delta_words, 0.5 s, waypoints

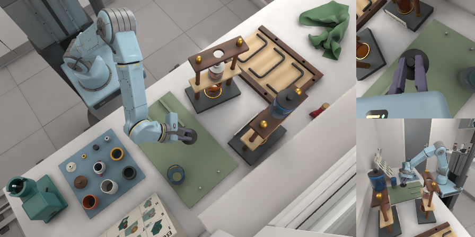R -11 917 272, 83 56 1, 1 0 -100, 16. Base. Camera 1055, -5 93 35, 100 5 0

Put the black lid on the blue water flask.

R left 62 up 37 near 86 cw 17 close 16 B500500500
